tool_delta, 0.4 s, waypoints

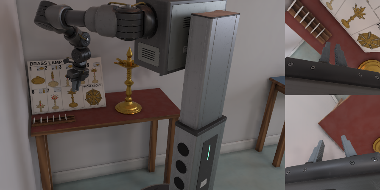R 150 630 1723, -15 95 28, -14 26 -96, 46. L -335 624 1390, -23 97 13, 63 4 78, 14. Base. Camera 1496, 2 42 91, 100 -4 0

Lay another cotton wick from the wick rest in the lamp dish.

R500500500500500500501 L482451595503506559500
